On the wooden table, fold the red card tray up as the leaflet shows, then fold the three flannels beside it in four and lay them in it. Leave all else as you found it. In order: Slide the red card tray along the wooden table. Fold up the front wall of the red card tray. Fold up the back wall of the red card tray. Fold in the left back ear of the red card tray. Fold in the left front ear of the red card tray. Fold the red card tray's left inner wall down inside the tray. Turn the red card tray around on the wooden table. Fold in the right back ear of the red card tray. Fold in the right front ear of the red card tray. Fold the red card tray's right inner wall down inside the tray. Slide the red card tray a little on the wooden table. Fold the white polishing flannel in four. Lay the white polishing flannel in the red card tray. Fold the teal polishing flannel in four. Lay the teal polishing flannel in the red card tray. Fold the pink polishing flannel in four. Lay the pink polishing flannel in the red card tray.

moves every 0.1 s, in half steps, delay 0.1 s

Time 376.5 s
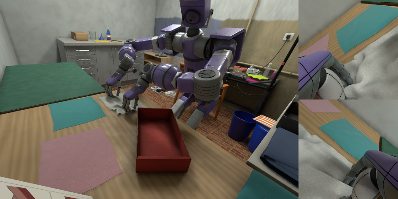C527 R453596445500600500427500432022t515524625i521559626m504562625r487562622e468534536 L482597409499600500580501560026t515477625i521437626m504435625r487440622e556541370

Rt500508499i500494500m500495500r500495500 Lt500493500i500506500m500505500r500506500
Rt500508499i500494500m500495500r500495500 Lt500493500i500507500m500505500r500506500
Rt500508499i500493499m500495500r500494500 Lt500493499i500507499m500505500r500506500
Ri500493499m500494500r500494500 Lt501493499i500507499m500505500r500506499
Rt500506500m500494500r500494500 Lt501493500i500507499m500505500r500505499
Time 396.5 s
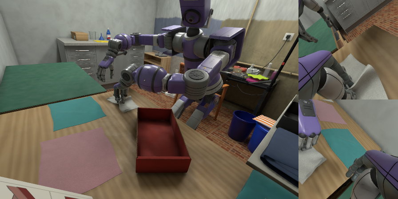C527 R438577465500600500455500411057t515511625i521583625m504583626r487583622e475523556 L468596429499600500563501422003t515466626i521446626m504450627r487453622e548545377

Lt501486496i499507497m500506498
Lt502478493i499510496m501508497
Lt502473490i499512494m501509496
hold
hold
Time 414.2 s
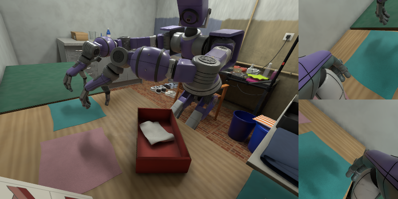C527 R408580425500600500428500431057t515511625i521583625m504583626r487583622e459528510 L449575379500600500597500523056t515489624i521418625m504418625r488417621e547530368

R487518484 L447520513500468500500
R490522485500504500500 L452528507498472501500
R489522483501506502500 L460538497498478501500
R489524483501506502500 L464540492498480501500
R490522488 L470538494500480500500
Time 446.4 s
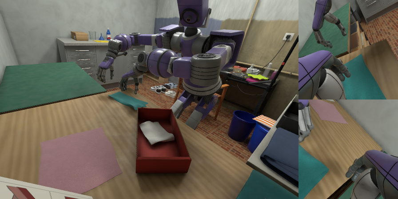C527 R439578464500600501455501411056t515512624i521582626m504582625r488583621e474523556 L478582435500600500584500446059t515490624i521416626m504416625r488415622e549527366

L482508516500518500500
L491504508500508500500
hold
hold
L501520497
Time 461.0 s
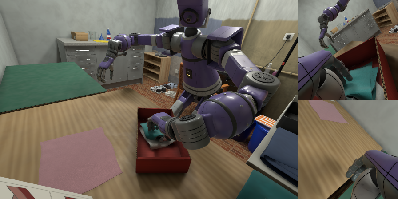C527 R438579464500600501455501411056t515512624i521582626m504582625r488583621e474523556 L517590356486594531540534415046t515485624i521423626m504424626r486422622e590536355

Lt500502500i500498500
L502498499m500498500
L502498499
L501498497
L501498497
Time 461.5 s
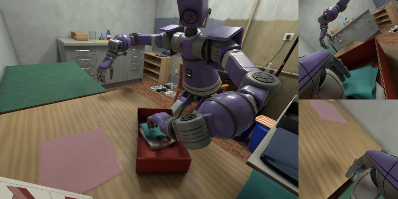C527 R438579464500600501455501411056t515512624i521582626m504582625r488583621e474523556 L517590355486594531540534415056t515489624i521418625m504418625r487418622e590536355

L501498497
L502500496
hold
L502498499
L500488500497500499500
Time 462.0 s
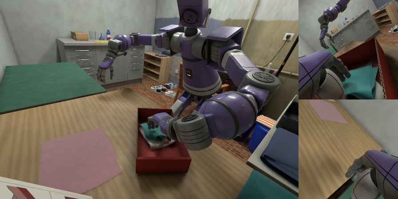C527 R438579464500600501455501411056t515512624i521582626m504582625r488583621e474523556 L517590355486594531540534415056t515489624i521418625m504418625r487418622e590536355

L500480500496500498500
L500478500495500496500
L500476500493500497500
L497468507491496497500
L495460510490490495500
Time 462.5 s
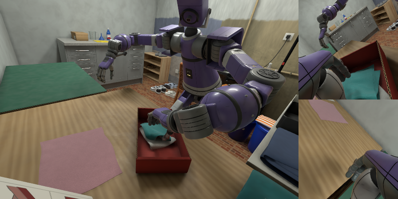C527 R438579464500600501455501411056t515512624i521582626m504582625r488583621e474523556 L517584355488596526541529413056t515489624i521418625m504418625r487418622e592533354

L495456510488488493500
L493456512488488493500e517470496
L492456510488488493500e515470497
L489458509488486493500e511476498
L478468507491480494500e501484497
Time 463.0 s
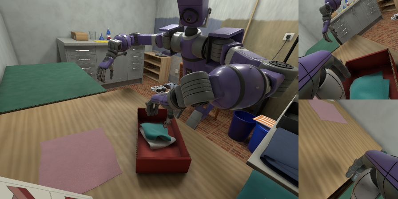C527 R438579464500600501455501411056t515512624i521582626m504582625r488583621e474523556 L515572357492599513552516416056t515489624i521418625m504418625r487418622e597526353

L464480504494474494500e492488498
L456486502494470494500
L456486502494470494500
L458486501494470494500
L456486502494470494500
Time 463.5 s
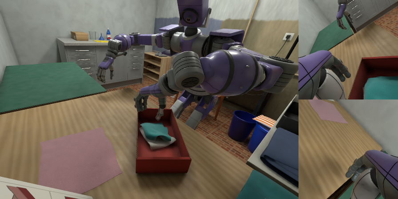C527 R438579464500600501455501411056t515512624i521582626m504582625r488583621e474523556 L505567358496600505573507432056t515489624i521418625m504418625r487418622e595523352

L456486502494470494500
L458486501494470494500
L476490499496482498500
hold
hold
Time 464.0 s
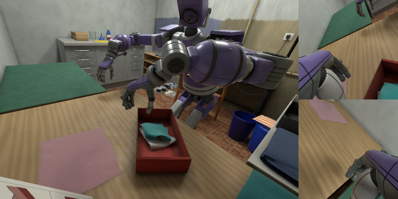C527 R438579464500600501455501411056t515512624i521582626m504582625r488583621e474523556 L496564358500600500587500450056t515489624i521418625m504418625r487418622e588520352

L500500500500500500500
hold
B501502500
B505508500
L502502499 B509516500
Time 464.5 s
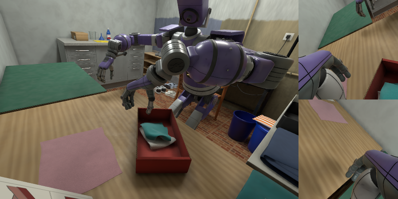C527 R439579464500600501455501411056t515512624i521582626m504582625r488583621e474523555 L496563357500600500587500450056t515489624i521418625m504418625r487418622e588520352

L501504494 B513524500
B516528500
B517530500
B516528500
B513522500
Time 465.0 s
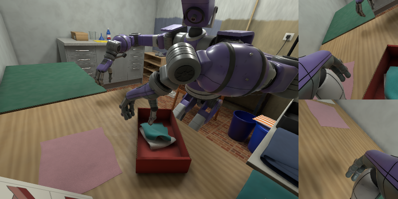C527 R440579448500600501455501411056t515512624i521582626m504582625r488583621e475523541 L498564341500600500587500450056t515489624i521418625m504418625r487418622e590520337

B508514500
hold
hold
hold
hold
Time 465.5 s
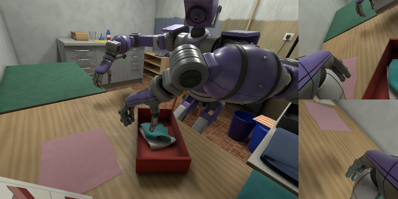C527 R441579442500600501455501411056t515512624i521582626m504582625r488583621e476523533 L499564335500600500587500450056t515489624i521418625m504418625r487418622e591520330

hold
hold
hold
R500500467500506500500t500502500i500498500m500498500r500498500 L486504493500490500500t500497500i500502500m500502500r500502500
R497500433500512500500m500499500r500496500 L473508484500478500500t500496500m500501500r500503500
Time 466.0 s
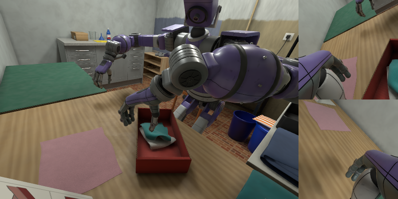C527 R441579441501600501454501411056t515512624i521582626m504582625r488583621e476523533 L498564335500600500587500451056t515489624i521418625m504418625r487418622e591520330

R495500420500512500500t501508500i500495500m500498500 L468512480500474500500t500490500i500505500m500502500
R498500420498512501500t500501500i500499500m500500501 L467510483500474500500t500499500i500501500m499500500
R498500420498514501500t500507499i500496499m500497500 L469508485500474500500t500492500i500505500m500503500
R497500423499514503500t500498500i500501500m500498500 L470508484498474501500t500503500i500500501m500502500
R496500421499512503500e476508423 L469510482498474501500i500499500
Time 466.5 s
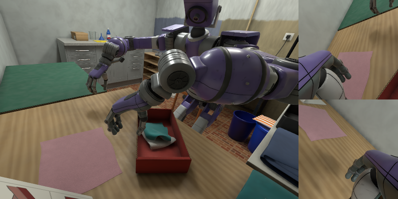C527 R440579419501600501443501418046t515518624i521577625m504580625r488579621e467527516 L489567330500600501597500474045t515482624i521423625m504420625r487420622e586521330

R496500421500512500500i500502500e480504422 L469510482500476500500i500498500
R496500421500514500500 L467510483500476500500
R496500421498514501500 L467510483498474501500
R499500422498512501500 L469512482498474501500
R497500423499512503500 L469510482498474501500
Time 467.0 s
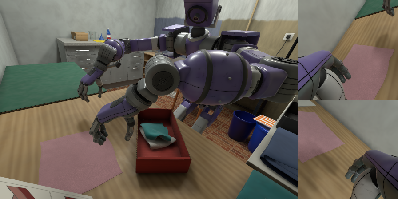C527 R439579397501600500434501425049t515515624i521579625m504579625r488579621e462530493 L481569325500600500600500498049t515485624i521421625m504421625r487420622e579521331

R496500421499514503500 L469510482500474500500e471494507
R499500422498514501500 L469510485500476500500
R499500422498512501500 L467508483498476501500
R496500421499512503500e518492414 L467510483498474501500
R497500423499514503500 L469510482498474501500
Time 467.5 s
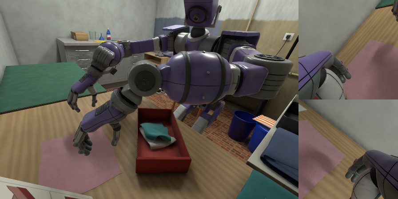C527 R438579375500600500425500434049t515515624i521579625m504579625r488579621e464531470 L472572320500600500597500522049t515485624i521421625m504421625r487420622e570520334

R497502426498512501500 L470512484498476501500
R495508441498510501500 L474522481500482500500
R494518458499508503500 L478534481500488500500
R494522466501506502500 L478538481498490501500
R494522468500504500500 L480538480498490501500
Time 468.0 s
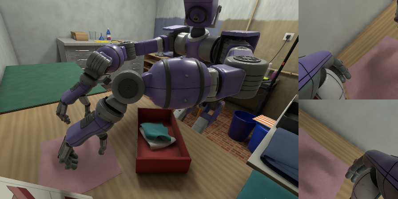C527 R437582359500600500418500442049t515515624i521579625m504579625r488579621e472531449 L464578315500600500592500539049t515485624i521421625m504421625r487420622e561522337

R493522467498506501500 L480536480500490500500
R495520470498506501500 L482534483500490500500
R497514481 L489522490
hold
L500500500
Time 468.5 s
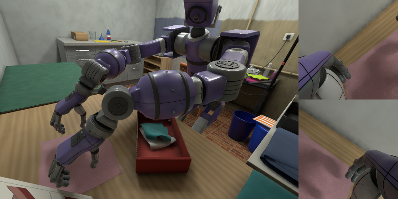C527 R436586352500600500416500445049t515515624i521579625m504579625r488579621e479532438 L460586311500600500589500546049t515485624i521421625m504421625r487420622e553527342

hold
hold
R500500500
L499500498
hold
hold
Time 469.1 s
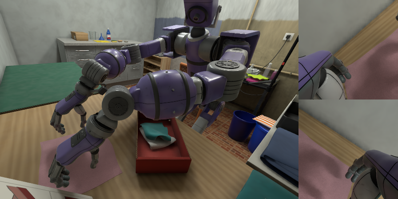C527 R436586352500600499416500445049t515515624i521579625m504579625r488579621e479532438 L460586311500600500589500546049t515485624i521421625m504421625r487420622e553527342

hold
R500516500 L500516500
R501532502 L500532500
R504540502 L501538502
R503536501 L499536503e494510506
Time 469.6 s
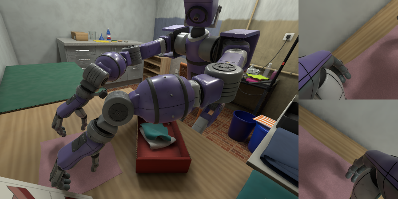C527 R436591352500600500416500445049t515515624i521579625m504579625r488579621e480534438 L460591311500600500589500546049t515485624i521421625m504421625r487420622e553529343

R501528502 L500528500
R500516500 L499516498
R502514499 L500514500
R502512499 L500512500
R500508500 L500508500
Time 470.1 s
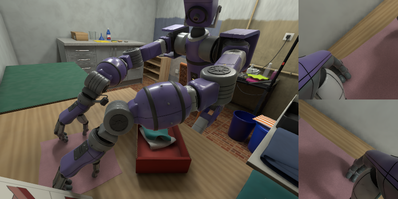C527 R436597352500600499416499445049t515515624i521579625m504579625r488579621e482537437 L460597311499600500589501546049t515485624i521421625m504422625r487420622e551532345

hold
hold
Rt500505500i500495500m500495500r500495500 Lt500495500i500505500m500504500r500505500
hold
Ri500495500r500495500 Li500505500m500505500r500505500
Rt500505500i500496500m500496500r500495500 Lt500495500i500505500m500504500r500505500
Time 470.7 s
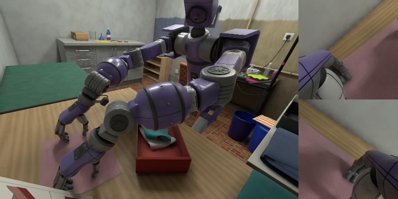C527 R437597352500600499416499445044t515517624i521575625m504575625r488575622e482537437 L460597311499600500589501546043t515483624i521425625m504425625r487425622e551532345

Ri500496500m500496500r500495500 Li500505500m500504500r500505500
Ri500496500m500496500r500495500 Lt500496500i500505500m500504500r500505500
Rt500505500i500496500m500496500r500495500 Lt500496500i500505500m500504500r500505500
Rt500505500i500496500m500496500r500495500 Lt500495500i500505500m500504500r500505500
Rt500506500i500496500m500496500r500495500 Li500506500m500504500r500505500
